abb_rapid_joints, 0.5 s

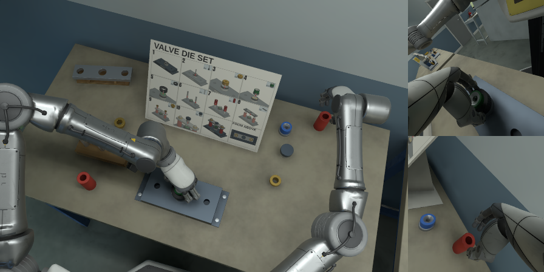R joints 70 56 -48 55 88 -65 -18, 826 -449 109, 0 0 -100, 90 44 0, 49, tips 13 18 134, 26 83 136, 7 83 136, -11 43 71. L joints 112 42 -102 120 135 -30 -47, 452 -48 78, 1 1 -100, 44 90 1, 52, tips 13 -16 134, 25 -84 136, 6 -84 135, -11 -43 69. Torso joints 666. Base. Camera 174 -202 1157, 40 11 -91, 26 -97 -1
T_ROB_R: MoveAbsJ [70.3,56.2,-48.0,54.5,88.1,-65.4,-17.9], vmax, fine, tool0;
T_ROB_R: g_MoveTo 49.1;
T_ROB_R: Set_thumb [13.3,18.1,133.9];
T_ROB_R: Set_index [25.7,83.2,135.6];
T_ROB_R: Set_middle [6.8,83.4,135.5];
T_ROB_R: Set_ring [-11.0,43.5,71.5];
T_ROB_L: MoveAbsJ [112.2,42.2,-102.4,119.9,135.5,-30.3,-47.0], vmax, fine, tool0;
T_ROB_L: g_MoveTo 52.3;
T_ROB_L: Set_thumb [12.8,-15.6,134.0];
T_ROB_L: Set_index [25.3,-84.3,135.5];
T_ROB_L: Set_middle [6.1,-83.8,134.9];
T_ROB_L: Set_ring [-10.6,-43.3,68.5];
Set_torso [666.0];
Set_base [0.0,0.0,0.0];

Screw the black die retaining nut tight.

T_ROB_R: MoveAbsJ [70.3,56.2,-47.9,54.5,88.2,-65.4,-17.9], vmax, fine, tool0;
T_ROB_R: g_MoveTo 48.8;
T_ROB_R: Set_thumb [13.4,17.8,133.9];
T_ROB_R: Set_index [25.7,83.4,135.6];
T_ROB_R: Set_middle [6.8,83.5,135.5];
T_ROB_R: Set_ring [-11.0,43.3,70.9];
T_ROB_L: MoveAbsJ [99.9,29.1,-84.1,99.4,138.8,-80.6,-95.7], vmax, fine, tool0;
T_ROB_L: g_MoveTo 37.1;
T_ROB_L: Set_thumb [14.1,-36.8,130.8];
T_ROB_L: Set_index [24.3,-72.3,133.5];
T_ROB_L: Set_middle [6.1,-71.9,132.1];
T_ROB_L: Set_ring [-10.6,-44.3,63.5];
Set_base [0.0,0.2,0.0];
